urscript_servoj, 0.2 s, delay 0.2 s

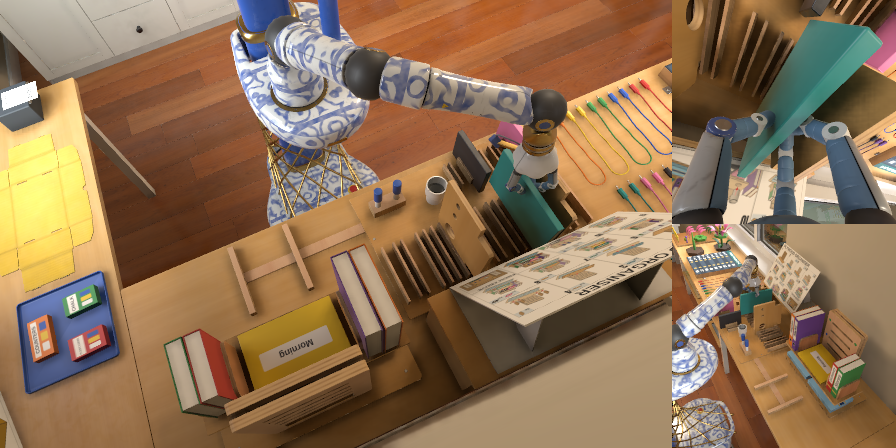R joints -9 64 59 57 -54 71 -34, 599 367 198, 13 13 -98, -2 99 13, 8, tips 0 -19 145, 5 7 141, -6 6 141. Torso joints 518. Base. Camera 929 -170 1129, -42 9 -90, 39 92 -9
servoj([-0.1613, 1.1138, 1.0355, 0.9977, -0.9351, 1.2384, -0.5933])
rq_move(240)
set_thumb([0.000, -0.019, 0.145])
set_index([0.005, 0.007, 0.141])
set_middle([-0.006, 0.006, 0.141])
set_torso([0.518])
set_base([0.000, 0.000, 0.0000])

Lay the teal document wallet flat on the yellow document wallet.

servoj([-0.2715, 1.0884, 0.9826, 0.8458, -0.9437, 1.4253, -0.6208])
rq_move(255)
set_thumb([0.000, 0.002, 0.134])
set_index([-0.009, -0.005, 0.129])
set_middle([0.009, -0.005, 0.129])
set_base([0.000, 0.000, -0.0003])
